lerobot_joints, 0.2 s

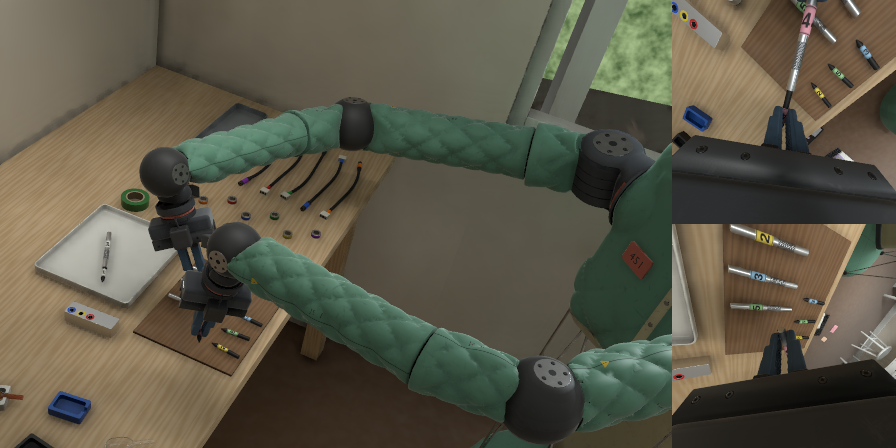R joints 75 49 -69 73 102 -100 138, 883 -406 882, -23 35 -91, -88 32 34, 9. L joints 89 -3 -91 58 88 -75 132, 921 -280 878, 12 -18 -98, -93 32 -17, 7. Torso joints 568. Camera 1312 568 1852, -47 -65 -60, -87 46 19
{"right_j1.pos": 75.3, "right_j2.pos": 48.8, "right_j3.pos": -68.8, "right_j4.pos": 73.2, "right_j5.pos": 102.1, "right_j6.pos": -100.1, "right_j7.pos": 137.8, "right_grip.pos": 9, "left_j1.pos": 89.0, "left_j2.pos": -2.6, "left_j3.pos": -91.4, "left_j4.pos": 58.3, "left_j5.pos": 88.1, "left_j6.pos": -75.5, "left_j7.pos": 131.8, "left_grip.pos": 6, "t1.pos": 567.8}

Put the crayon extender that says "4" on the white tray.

{"right_j1.pos": 75.3, "right_j2.pos": 48.8, "right_j3.pos": -68.8, "right_j4.pos": 73.2, "right_j5.pos": 102.1, "right_j6.pos": -100.1, "right_j7.pos": 137.8, "right_grip.pos": 0, "left_j1.pos": 89.0, "left_j2.pos": -3.1, "left_j3.pos": -91.3, "left_j4.pos": 58.0, "left_j5.pos": 88.0, "left_j6.pos": -75.5, "left_j7.pos": 131.9, "left_grip.pos": 0, "t1.pos": 567.8}
